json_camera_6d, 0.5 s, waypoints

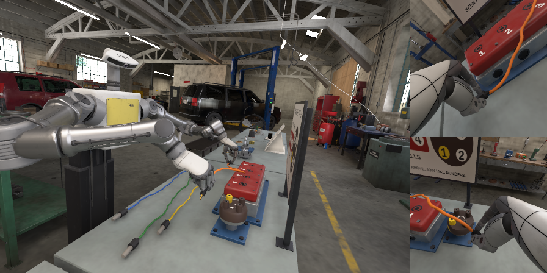R -1 166 668, 16 82 55, 86 16 -49, 2, tips 17 38 133, 17 63 134, 7 49 68, -11 47 60. L 153 153 1240, -5 98 21, -93 -12 35, 2, tips 17 -38 133, 18 -63 134, 7 -49 67, -11 -46 60. Base. Camera 461, 8 -98 -18
{"right": {"position": [-0.001, 0.166, 0.668], "rotation": [0.491, -0.549, 0.676, 0.857, 0.164, -0.489], "gripper": 0.002, "thumb": [0.017, 0.038, 0.133], "index": [0.017, 0.063, 0.134], "middle": [0.007, 0.049, 0.068], "ring": [-0.011, 0.047, 0.060]}, "left": {"position": [0.153, 0.153, 1.240], "rotation": [-0.368, 0.180, -0.912, -0.929, -0.119, 0.351], "gripper": 0.002, "thumb": [0.017, -0.038, 0.133], "index": [0.018, -0.063, 0.134], "middle": [0.007, -0.049, 0.067], "ring": [-0.011, -0.046, 0.060]}, "base": [0.000, 0.000, 0.000]}

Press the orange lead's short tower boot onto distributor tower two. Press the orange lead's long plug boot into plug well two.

{"right": {"position": [-0.048, 0.119, 0.715], "rotation": [0.475, -0.723, 0.501, 0.837, 0.196, -0.511], "gripper": 0.000, "thumb": [0.019, 0.066, 0.121], "index": [0.023, 0.036, 0.121], "middle": [0.007, 0.048, 0.068], "ring": [-0.011, 0.047, 0.060]}, "left": {"position": [0.129, 0.214, 1.256], "rotation": [-0.370, 0.211, -0.905, -0.927, -0.141, 0.346], "gripper": 0.000, "thumb": [0.020, -0.066, 0.121], "index": [0.023, -0.036, 0.121], "middle": [0.007, -0.049, 0.068], "ring": [-0.011, -0.045, 0.061]}, "base": [0.000, 0.000, 0.000]}
